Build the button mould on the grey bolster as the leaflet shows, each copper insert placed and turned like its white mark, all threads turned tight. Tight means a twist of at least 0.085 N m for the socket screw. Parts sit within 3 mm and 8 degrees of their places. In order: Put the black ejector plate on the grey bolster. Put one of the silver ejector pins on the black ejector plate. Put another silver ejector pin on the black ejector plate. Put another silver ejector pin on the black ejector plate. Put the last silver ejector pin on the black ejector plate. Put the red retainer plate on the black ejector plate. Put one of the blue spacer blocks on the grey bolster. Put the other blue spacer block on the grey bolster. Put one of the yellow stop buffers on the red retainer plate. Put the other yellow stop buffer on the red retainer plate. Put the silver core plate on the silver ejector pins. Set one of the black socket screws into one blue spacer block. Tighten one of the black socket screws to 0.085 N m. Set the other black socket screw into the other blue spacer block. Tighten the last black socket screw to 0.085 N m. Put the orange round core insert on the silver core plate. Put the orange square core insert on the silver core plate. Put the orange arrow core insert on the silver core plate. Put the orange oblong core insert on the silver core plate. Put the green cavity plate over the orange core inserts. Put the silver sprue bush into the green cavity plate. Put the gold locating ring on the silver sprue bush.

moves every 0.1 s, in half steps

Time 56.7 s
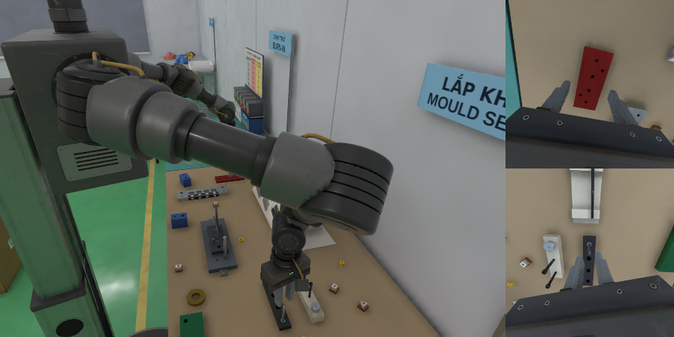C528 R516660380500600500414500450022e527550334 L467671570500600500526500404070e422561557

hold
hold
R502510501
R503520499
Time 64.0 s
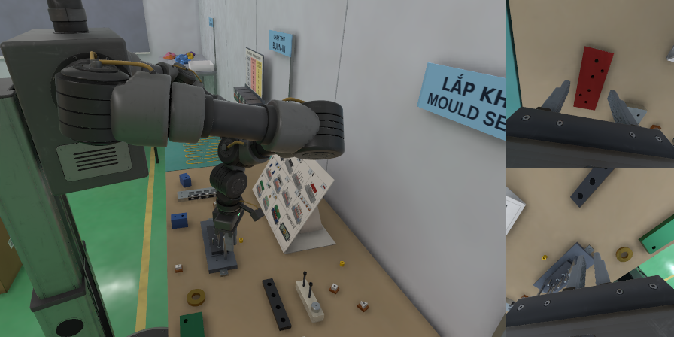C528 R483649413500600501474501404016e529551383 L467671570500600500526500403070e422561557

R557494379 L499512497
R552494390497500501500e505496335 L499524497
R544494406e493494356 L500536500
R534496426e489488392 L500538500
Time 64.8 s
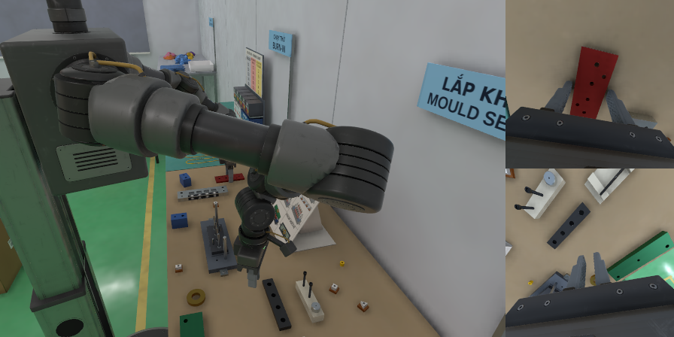C528 R498647383500600500474500404016e530547340 L467680569499600500526500403056e426568552

hold
hold
hold
hold
hold
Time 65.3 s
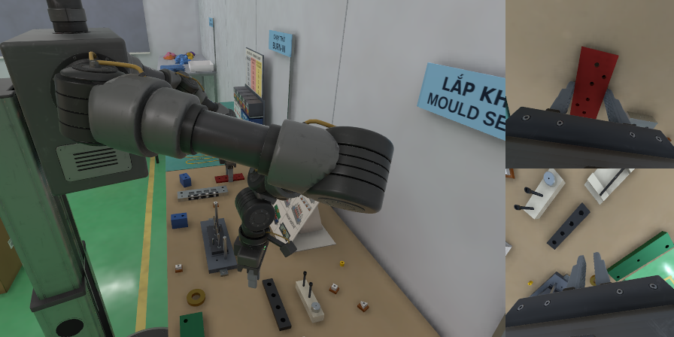C528 R498647383500600500474500404016e530547340 L467680569499600500526500403054e425568552

L500482500
L500460500
L500424500501498498500
L499398493
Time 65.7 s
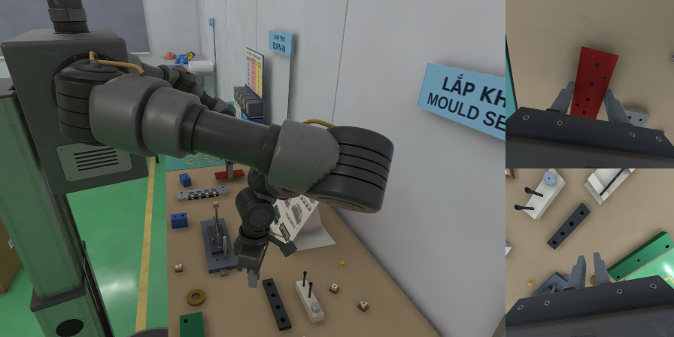C528 R498647383500600500474500404016e530547340 L467672569500600501527501404054e422562557

L500390478498492499500
L499402457497484501500
L499430430499474502500
L499452403499464502500
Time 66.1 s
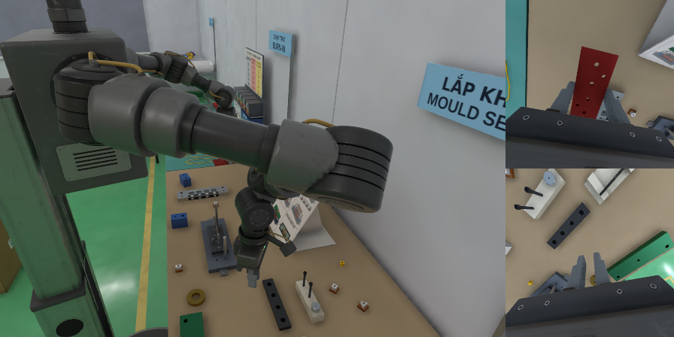C528 R498647383500600500474500404016e530547340 L467652561501600500537500407054e416550563

L497478383499454502500e512502495
L498492372499450502500e525514486
L497500365500450500500e536524477
L496500367498448499500e544528470
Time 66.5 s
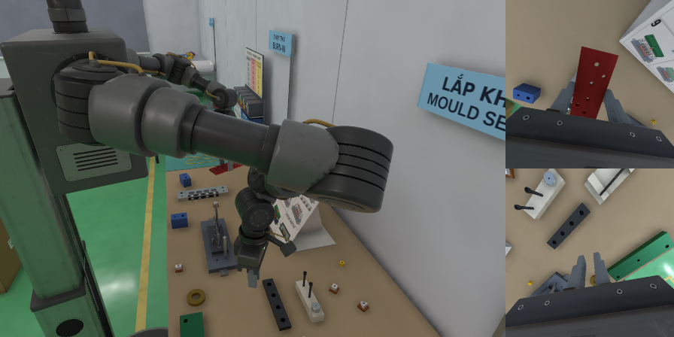C528 R498647383500600500474500404016e530547340 L467650535500600501566501425054e420552561

L496498367498448499500e552530463
L497500365499448502500e572514453
L499500366499448502500e584504443
L498498368500448500500e589500432
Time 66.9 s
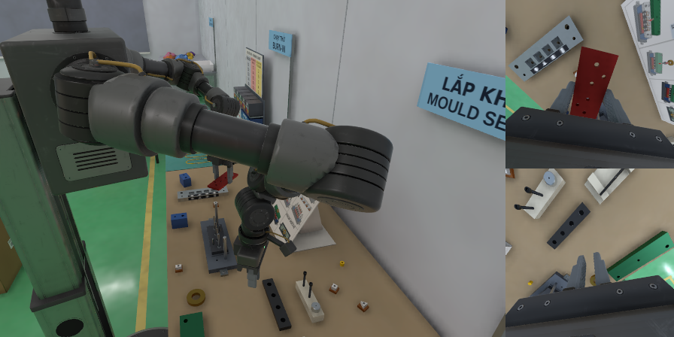C528 R498647383500600500474500403016e530547340 L467650508500600500589500455054e434556552

L495498366500448500500e593496421
L495498366500446500500e594494408
L497498367499446502500e591494396
L497500369499448502500e579504390
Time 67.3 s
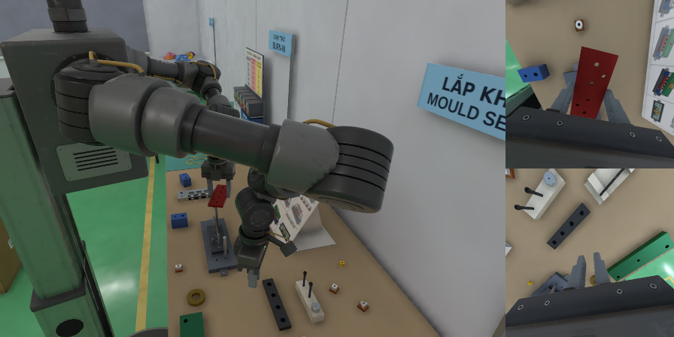C528 R498647383500600500474500404016e530547340 L466650480500600500600500491054e453555533

L498500377500452500500e570496390
L497502394498458499500e551500400
L497514420498468499500
L497528447500478500500
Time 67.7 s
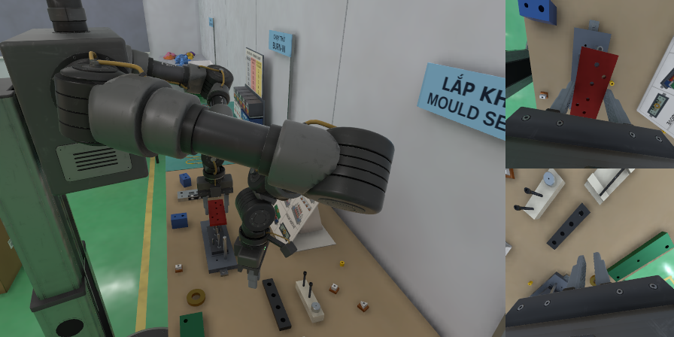C528 R498648383500600500474500403016e530547340 L466651457500600500598500521054e464557513

L498532472500488500500
L500528491
L500516500
hold
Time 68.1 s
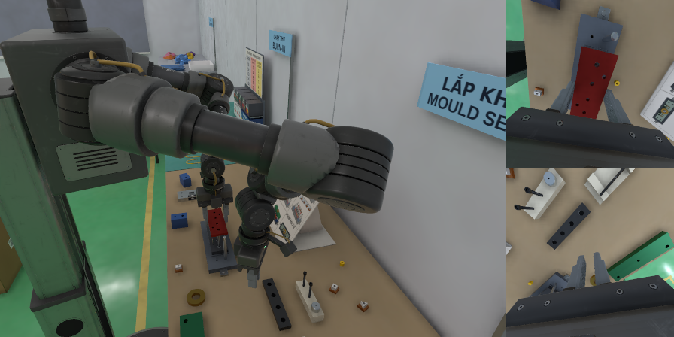C528 R498647383500600500474500403016e530547340 L466657454500600500597500526054e464562509

hold
hold
L498502499
L497506496
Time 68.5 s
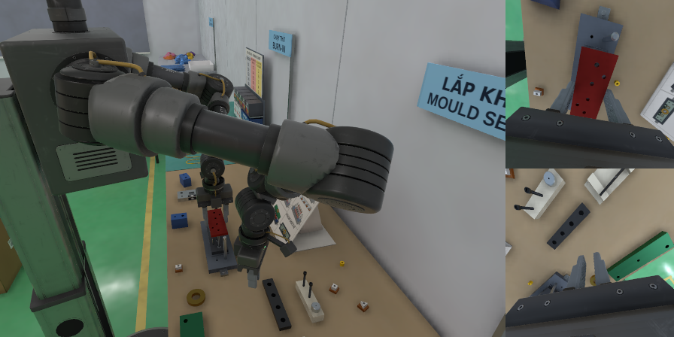C528 R498647383500600500474500404016e530547340 L466657454500600500597500526054e464562509

L497510496
L499510497
L498510499
L500508500
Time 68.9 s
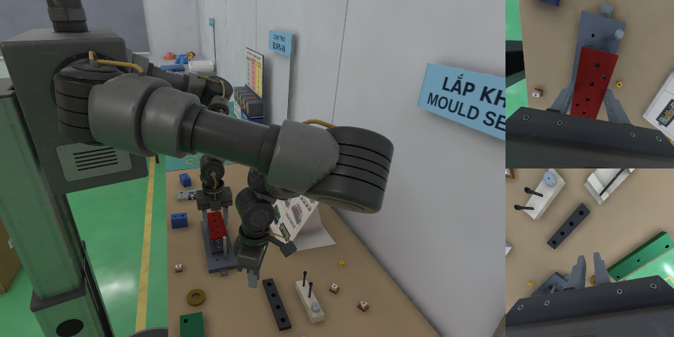C528 R498647383500600500474500404016e530547340 L465659453500600500597500526054e464564508

L500510500498500499500
L500510500
L499510502
L499510502
